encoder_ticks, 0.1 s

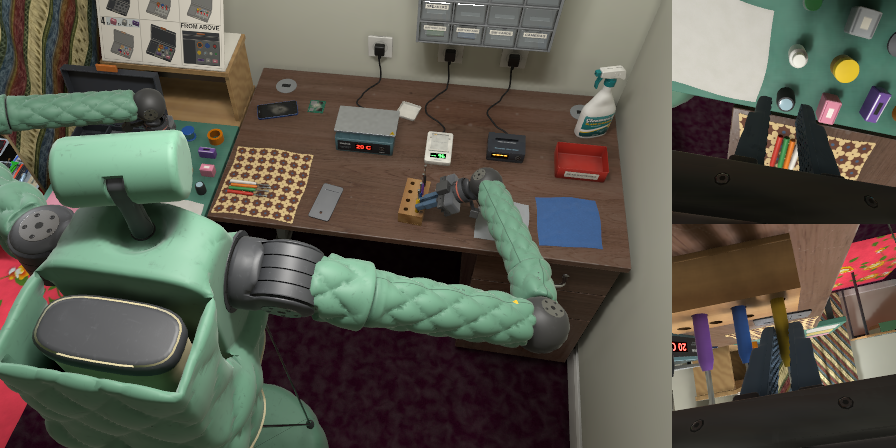R joints 15 70 -32 97 125 -69 -91, 632 -459 243, -1 82 -57, -100 -1 0, 11. L joints 88 62 -104 123 81 -77 -28, 624 288 334, 0 0 -100, 100 0 0, 23. Torso joints 697. Base. Camera -483 -491 1673, 57 15 -81, 19 -98 -5
2223,2840,1685,3151,3470,1263,1016,11,3051,2751,866,3445,2964,1168,1734,23,697,0,0,2048

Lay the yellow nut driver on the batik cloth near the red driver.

2222,2850,1692,3163,3476,1262,1025,0,3051,2751,866,3445,2964,1168,1734,23,697,0,0,2048
